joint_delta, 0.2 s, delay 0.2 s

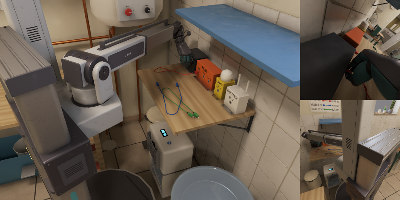R joints -19 85 284 -33 -103 127, 768 129 51, 10 -4 -99, -31 -95 1, 7, tips 14 39 121, 20 61 122, 4 61 123, -13 55 120, -28 56 107. Torso joints 699. Base. Camera -253 -761 722, 51 64 -58, 77 -63 -2

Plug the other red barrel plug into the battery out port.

R504501506498503497493t505527486i500482494m501490496r501495498l500500500 B500500500
